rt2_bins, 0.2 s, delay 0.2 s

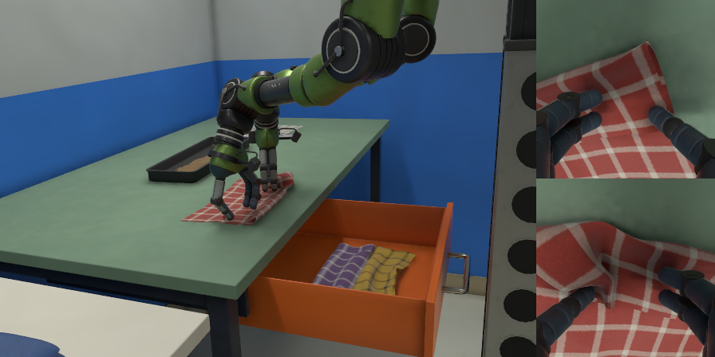R 457 -125 823, -7 16 -99, -38 91 17, 58, tips 0 -37 146, 12 38 146, -12 38 147. L 448 65 824, -7 -17 -98, 38 91 -18, 42, tips 0 29 145, 12 -29 146, -12 -29 147. Base. Camera -48 1023 1204, 39 -88 -28, -92 -39 -5

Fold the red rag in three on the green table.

0 128 125 128 128 128 128 130 128 128 128 128 128 128 128 128 128 128 128 128 128 128 128 168 128 129 128 128 128 128 128 128 128 128 128 128
